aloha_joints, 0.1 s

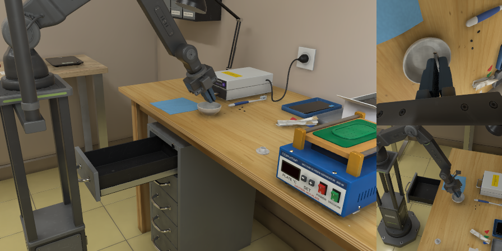R joints 3 52 96 -1 2 92, 553 -80 313, 50 -3 -87, 86 -6 50, 5. Camera -119 -1012 668, 49 79 -37, 85 -53 1
[0.057, 0.913, 1.669, -0.022, 0.035, 1.600, 0.05]

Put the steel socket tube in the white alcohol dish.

[0.057, 0.925, 1.662, -0.002, 0.029, 1.580, 0.00]
